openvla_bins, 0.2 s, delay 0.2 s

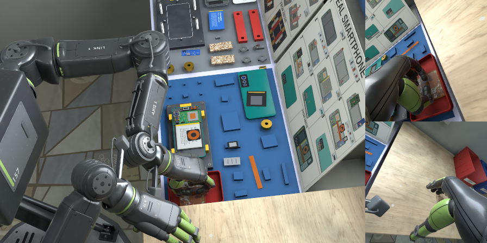R -34 221 1214, 9 61 79, 97 11 -20, 96, tips 15 -12 123, 21 106 124, 4 106 125, -13 107 122, -28 104 102. L 26 172 1457, 9 61 79, -98 19 -3, 4, tips 18 -34 106, 19 -61 108, 7 -45 65, -10 -42 57, -22 -42 52. Base. Camera 1264, -9 -61 -79

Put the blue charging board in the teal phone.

128 128 128 128 128 128 255 128 128 128 128 128 128 128 128 128 128 128 128 128 128 128 128 124 124 128 128 128 10 128 128 128 128 128 128 127 128 130 128 127 129 128 129 130 128 128 128
